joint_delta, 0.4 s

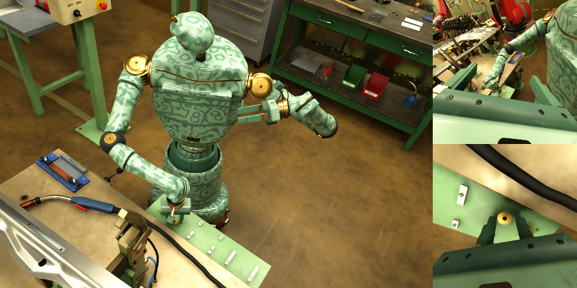R joints 79 12 -90 79 -145 97 32, 515 -25 679, 1 -2 -100, 15 -99 2, 39. L joints 48 66 3 135 -67 74 -69, 363 166 1129, 10 -95 -29, -91 3 -41, 110. Torso joints 206. Base. Camera 1219 66 1824, -71 3 -70, -7 99 11

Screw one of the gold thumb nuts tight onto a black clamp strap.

R517505502518507517501462 L499500501501500500500500 B500500500
